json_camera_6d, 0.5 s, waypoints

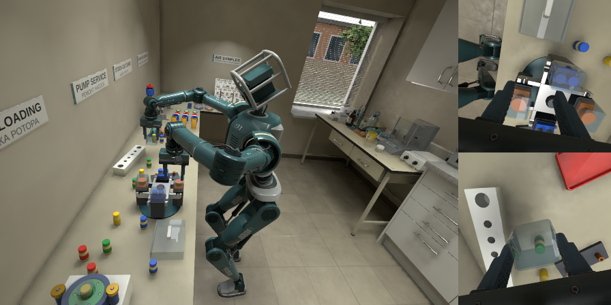R -454 -88 1281, -14 87 47, 99 9 14, 58. L -225 99 891, -15 86 48, -98 -7 -18, 54. Base. Camera 762, 14 -87 -48
{"right": {"position": [-0.454, -0.088, 1.281], "rotation": [-0.085, -0.483, 0.871, 0.986, 0.086, 0.143], "gripper": 0.058}, "left": {"position": [-0.225, 0.099, 0.891], "rotation": [0.124, 0.498, -0.858, -0.981, -0.068, -0.181], "gripper": 0.054}, "base": [0.000, 0.000, 0.000]}

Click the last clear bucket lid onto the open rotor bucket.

{"right": {"position": [-0.408, -0.087, 1.189], "rotation": [-0.083, -0.489, 0.868, 0.986, 0.087, 0.144], "gripper": 0.051}, "left": {"position": [-0.236, 0.152, 0.795], "rotation": [0.118, 0.499, -0.859, -0.984, -0.060, -0.170], "gripper": 0.054}, "base": [0.000, 0.000, 0.000]}
